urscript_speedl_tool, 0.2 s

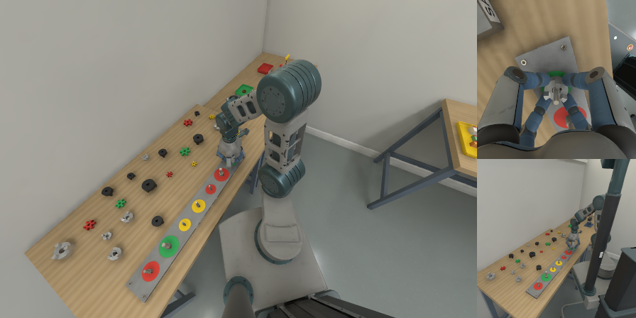R -37 657 439, 0 100 0, -10 0 -100, 34, tips 0 -27 156, 26 0 156, 0 26 156, -26 0 156. Base. Head -12 56. Camera 688, 0 83 56, 100 0 0

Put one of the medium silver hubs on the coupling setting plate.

speedl(in_tool([0.000, 0.000, -0.002, 0.00, 0.00, 0.00]), a=5)
rq_move(224)
set_thumb([0.000, -0.039, 0.015])
set_index([0.059, 0.000, 0.023])
set_middle([0.000, 0.056, 0.023])
set_ring([-0.060, 0.000, 0.029])
set_base([0.000, 0.000, 0.00])
set_head([0.00, 0.00])
